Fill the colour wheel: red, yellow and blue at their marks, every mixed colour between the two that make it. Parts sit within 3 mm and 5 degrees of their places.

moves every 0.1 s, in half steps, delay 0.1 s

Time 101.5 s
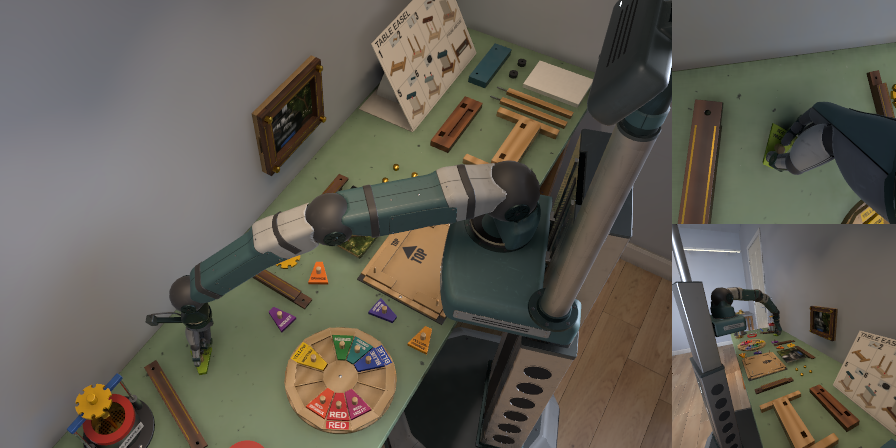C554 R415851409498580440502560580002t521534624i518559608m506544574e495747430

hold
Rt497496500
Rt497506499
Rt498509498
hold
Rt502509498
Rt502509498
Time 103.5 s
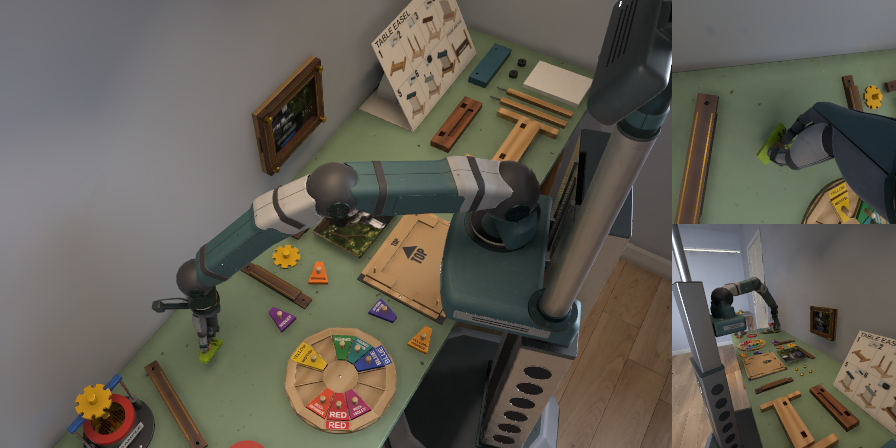C554 R428835410502580440497560580000t523541623i518562609m506544574e499720430

R624498507500482500500t495505499
R628500509500482498500
R630500510500482498500
R628502507500482498500
R628502507500484498500
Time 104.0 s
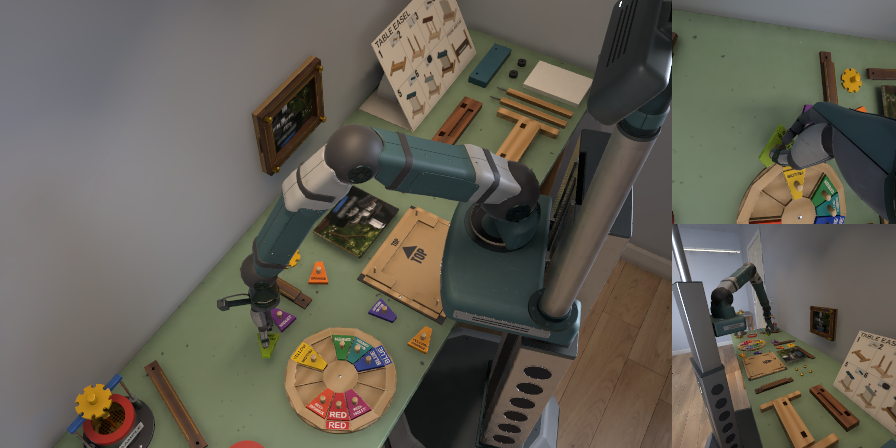C554 R462835412511580441483560578000t519541624i518562609m506544574e508699430

R622502507500484498500
R606506505500484498500
R584516505500488498500
R550532503500494498500
R522544502500496498500
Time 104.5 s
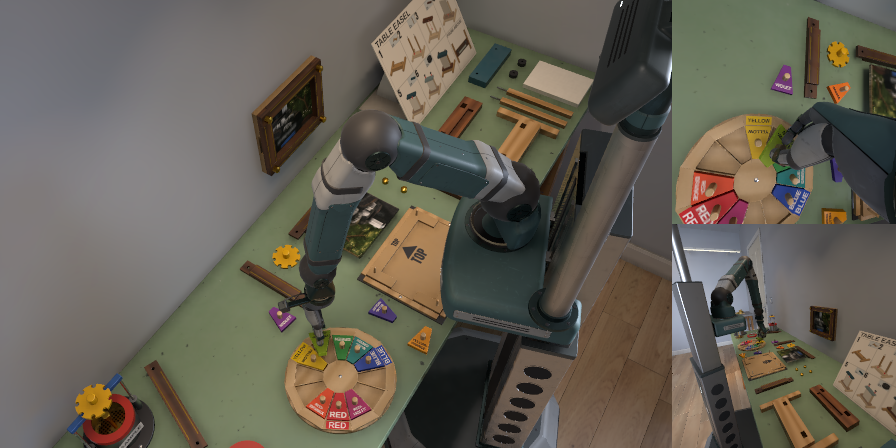C554 R487838414518580443475560576000t519541624i518562609m506544574e513693428

R508538501
R502522500500500498500
R500510500
hold
hold
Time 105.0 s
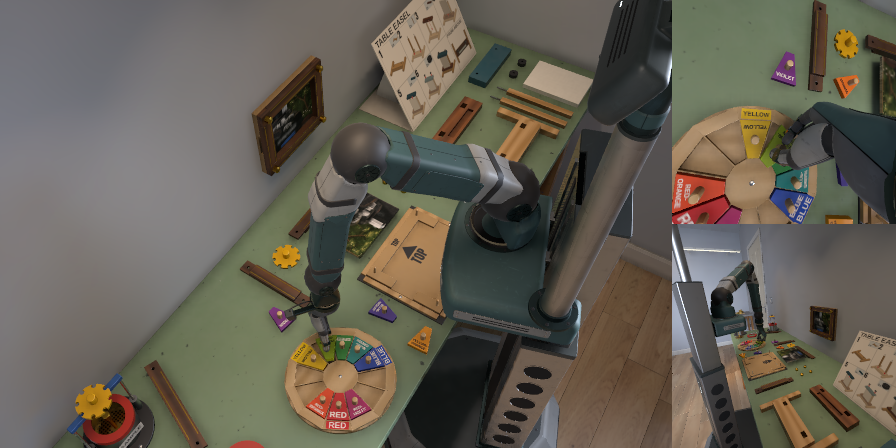C554 R488845414519580443475560576000t519541624i518562609m506544574e509699427

hold
R498498500500488500500
R496498502500478500500
R494498501500474500500
R496500500500472500500
